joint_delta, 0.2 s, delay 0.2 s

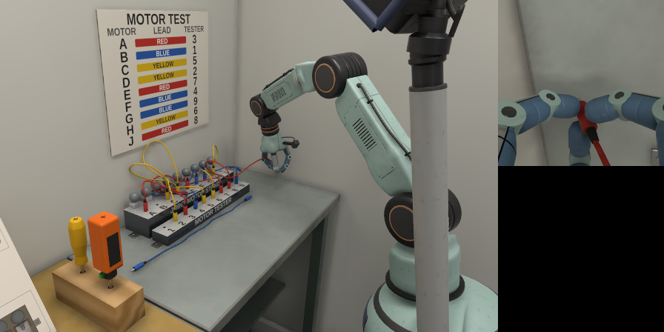R joints 25 29 80 -12 64 -74, 462 -292 65, -16 -22 -96, 56 78 -27, 8, tips 0 -10 142, 12 6 132, -12 5 132. Torso joints 136. Base. Camera -106 853 587, 48 -79 -37, -85 -53 3

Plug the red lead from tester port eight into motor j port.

R507501400610589589492t500504497i487495491m513495490 B500500500
